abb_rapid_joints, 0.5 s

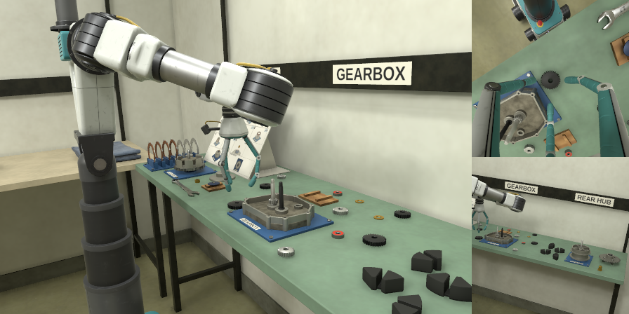R joints 63 49 -85 139 66 -94 58, 376 -122 74, 0 -1 -100, 85 52 -1, 70, tips 0 -41 200, 36 21 200, -36 21 199. Torso joints 396. Base. Camera -118 -1145 416, 43 88 -22, 89 -45 -6
MoveAbsJ [63.0,48.7,-84.6,139.4,66.0,-94.2,57.7], vmax, fine, tool0;
g_MoveTo 70.2;
Set_thumb [0.0,-41.4,199.8];
Set_index [36.2,20.9,199.8];
Set_middle [-35.7,20.7,199.5];
Set_torso [396.1];
Set_base [0.0,0.0,0.0];

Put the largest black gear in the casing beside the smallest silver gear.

MoveAbsJ [61.3,48.7,-86.0,138.3,63.0,-92.6,57.0], vmax, fine, tool0;
g_MoveTo 70.7;
Set_thumb [0.0,-41.6,199.9];
Set_index [36.5,21.1,199.9];
Set_middle [-35.9,21.0,199.5];
Set_base [-0.1,0.2,0.0];
